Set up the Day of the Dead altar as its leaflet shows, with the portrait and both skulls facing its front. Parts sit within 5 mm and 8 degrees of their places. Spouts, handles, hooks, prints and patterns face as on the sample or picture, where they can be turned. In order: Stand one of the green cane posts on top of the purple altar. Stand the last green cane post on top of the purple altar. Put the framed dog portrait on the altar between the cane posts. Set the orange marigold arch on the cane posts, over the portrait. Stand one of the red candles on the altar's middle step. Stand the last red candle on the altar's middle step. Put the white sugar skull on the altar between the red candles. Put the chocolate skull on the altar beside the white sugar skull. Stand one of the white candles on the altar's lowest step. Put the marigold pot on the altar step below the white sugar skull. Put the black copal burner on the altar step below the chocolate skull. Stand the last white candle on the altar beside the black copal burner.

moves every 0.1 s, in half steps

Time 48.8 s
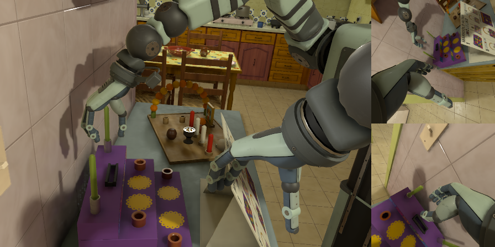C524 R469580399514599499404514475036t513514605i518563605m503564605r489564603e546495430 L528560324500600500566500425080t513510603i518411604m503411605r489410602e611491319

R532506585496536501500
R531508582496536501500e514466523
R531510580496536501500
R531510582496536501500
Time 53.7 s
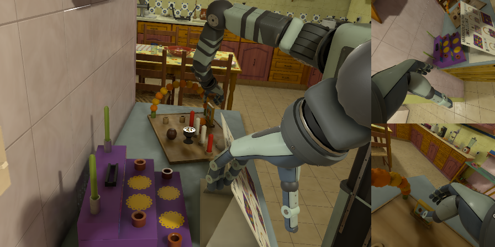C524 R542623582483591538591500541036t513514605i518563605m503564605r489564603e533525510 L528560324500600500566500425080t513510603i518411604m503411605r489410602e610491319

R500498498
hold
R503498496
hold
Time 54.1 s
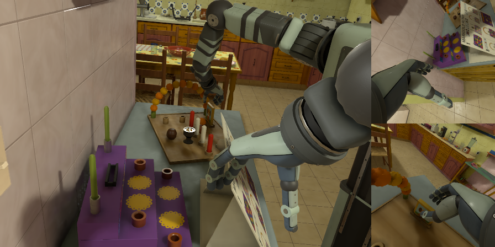C524 R542623582483591538591500541036t513514605i518563605m503564605r489564603e533525509 L528560324500600500566500425080t513510603i518411604m503411605r489410602e610491319

hold
hold
R506508499t500505500i500496500m500496500r500496500
R510518500500502500500t500506500i500494500m500495500r500494500
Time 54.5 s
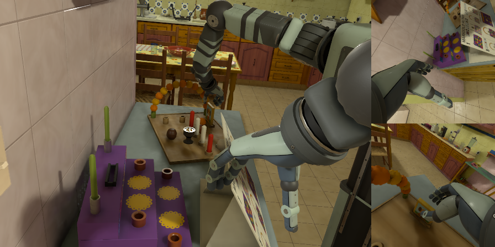C524 R542625582483591538591500541033t513516605i518562605m503562605r489562603e533526510 L528560324500600500566500425080t513510603i518411604m503411605r489410602e610491319

R510524500t500506500m500495500
R508528499t500505500i500494500m500495500r500494500
R504526499t500505500i500494500m500495500r500494500
R502518498t499504500i500494500m500495500r500494500
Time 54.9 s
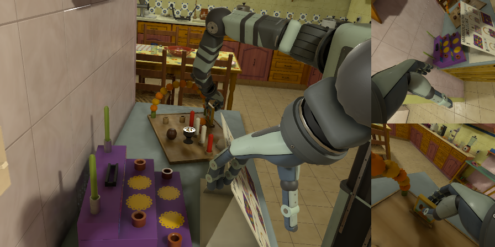C524 R543631582484591539592500540019t513523605i518554606m503556605r489555603e533531511 L528560324500600500566500425080t513510603i518411604m503411605r489410602e610491319

R502510498t499504500i500494500m500495500r500494500
R502502498t500505500i500494500m500495500r500494500
Rt500505500i500494500m500495500r500494500
Rt500505500i500494500m500495500r500494499
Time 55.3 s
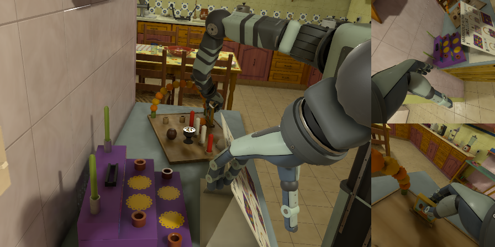C524 R543632582484591539592500540010t513527605i518549606m503550605r489548603e534532511 L528560324500600500566500425080t513510603i518411604m503411605r489410602e610491319

Rt500500499i500499500m500495500r500494499
Ri500499499m500494500
Rm500494500r501500500
Rt500508498i500494498m500500499r500499500
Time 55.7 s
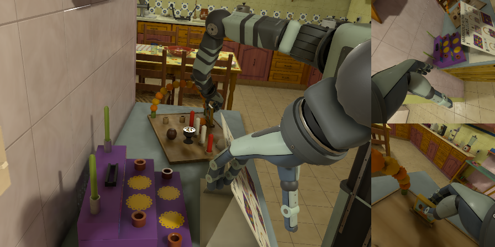C524 R543632582484591538592500540009t513524605i518547605m503545606r490544602e534532511 L528560324500600500566500425080t513510603i518411604m503411605r489410602e610491319

R502494498t501516496i499491497m500500498
R502482498t502521493i499488496m501498497r500498499
R502464498m501496498r501497499
R502440498500498502500t502519494r501496498e497448483
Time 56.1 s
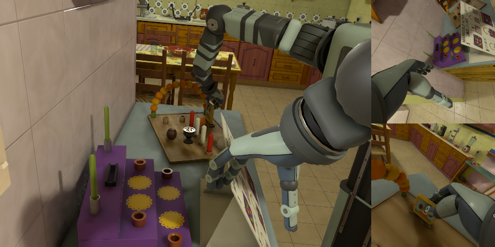C524 R543626582483591538592500540006t513528604i518547606m504546605r489545602e533529511 L528560324500600500566500425080t513510603i518411604m503411605r489410602e610491319

R499420492502494502500i499487495
R491420468502484500500t501518494
R481432444500472498500
R476446435500466500500
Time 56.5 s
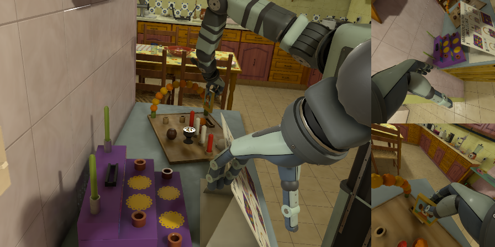C524 R539611573477591535584500554006t513528605i517547606m504546605r490544602e532513502 L528560324500600500566500425080t513510603i518411604m503411605r489410602e610491319

R473458433500464500500
R473468433500464500500
R473474433502464500500
R473476433500464500500
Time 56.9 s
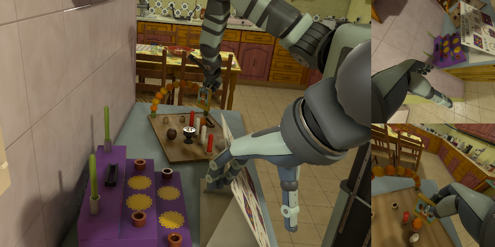C524 R532604557468591528566500575006t513528605i517547606m504546605r490544602e531503489 L528560324500600500566500425080t513510603i518411604m503411605r489410602e610491319

R473476433500464500500
R473478433500464500500
R471480432500464500500
R473480433500464500500
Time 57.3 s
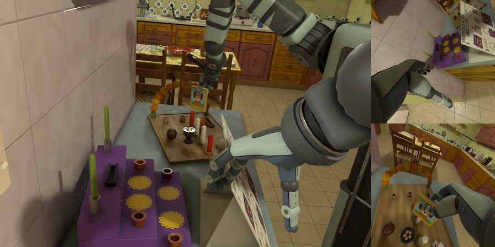C524 R525600542462591518543500590006t513528605i517547606m504546605r490544602e532496478 L528560324500600500566500425080t513510603i518411604m503411605r489410602e610491319

R473482433500464500500
R471484434500464500500
R471484434500464500500
R471484432500464502500
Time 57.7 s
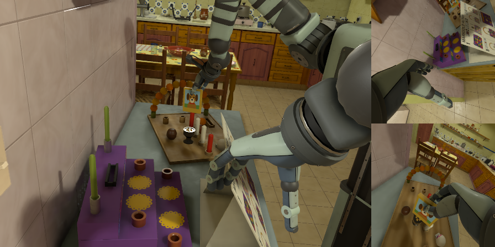C524 R518596526458591507516500599006t513528605i517547606m504546605r490544602e535491469 L528560324500600500566500425080t513510603i518411604m503411605r489410602e610491319

R472484435500464502500t500517494i500486494r500498499
R472486435500464500500
R471486434500464500500
R471486434500464500500
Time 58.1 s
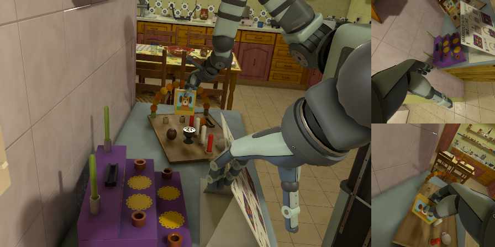C524 R511593511458591495488500599006t513527605i519546606m504546605r489545602e539487462 L528560324500600500566500425080t513510603i518411604m503411605r489410602e610491319

R471488434500464500500
R469488434500464500500
R470488436500464500500
R471488434500464500500
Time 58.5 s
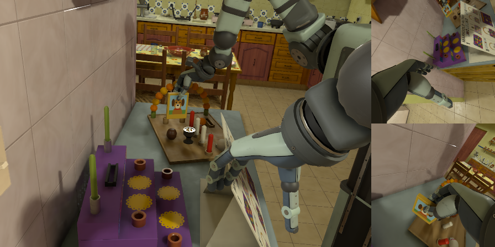C524 R503591496461591484461500592006t513527605i519546606m504546605r489545602e543483458 L528560324500600500566500425080t513510603i518411604m503411605r489410602e610491319

R469490434500464500500
R469490434498464500500
R469490434498464500500
R471490434500464500500
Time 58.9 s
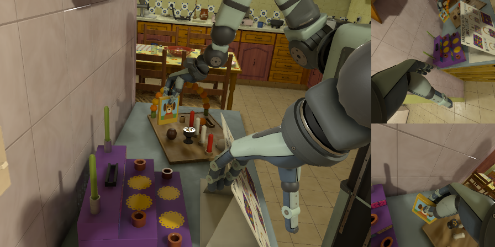C524 R496589480468591474437500578006t513527605i519546606m504546605r489545602e546480458 L528560324500600500566500425080t513510603i518411604m503411605r489410602e610491319

R469490434500464502500
R469492434500464502500
R469494434500464500500
R471492434500464500500m500497499r501496498e496504501
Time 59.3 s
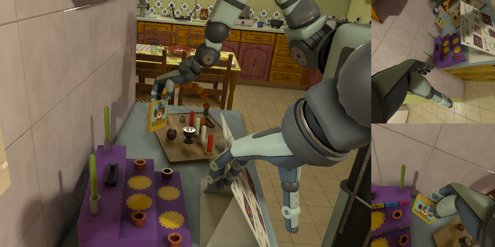C524 R489588465476591466418500557006t513527605i519546606m504546605r489545602e547479460 L528560324500600500566500425080t513510603i518411604m503411605r489410602e610491319

R469492434500464500500e494506499
R469494432500464500500e489510502
R469494434498464500500e485512504
R469494434498464500500e484514501
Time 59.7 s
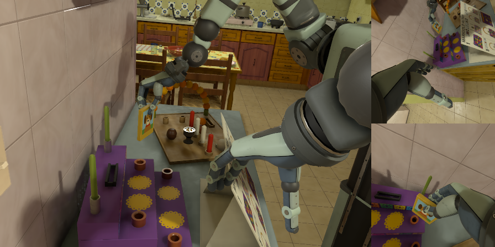C524 R482587449486591460405500533006t513527605i519546606m504546605r489544602e546481460 L528560324500600500566500425080t513510603i518411604m503411605r489410602e610491319

R469496432500464500500
R469496432500464500500
R469496432500464500500
R469498434500464500500
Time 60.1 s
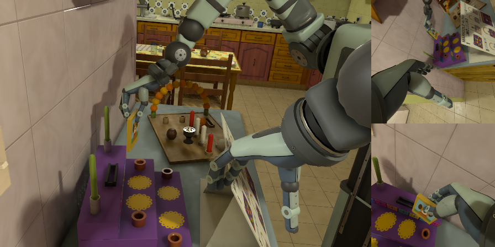C524 R474586434498591458400500505006t513527605i519546606m504546605r489544602e542485459 L528560324500600500566500425080t513510603i518411604m503411605r489410602e610491319

R469500434500466500500
R470504436500468500500
R471508440498468502500
R480512460498478502500
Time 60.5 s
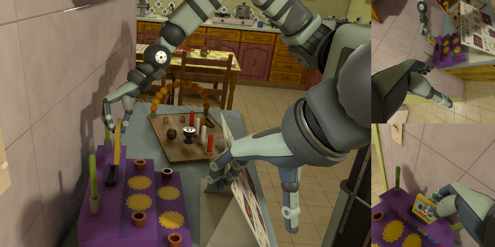C524 R468588420508591459402500480006t513527605i519546606m504546605r489544602e535492457 L528560324500600500566500425080t513510603i518411604m503411605r489410602e610491319

R491516478500488500500
R499510492
Ri497486494
hold
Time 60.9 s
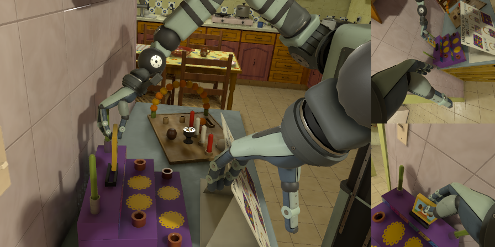C524 R467590418510591459403500477006t513527605i518546606m504546605r489544602e533496456 L528560324500600500566500425080t513510603i518411604m503411605r489410602e611491319

hold
hold
hold
R502500502
hold
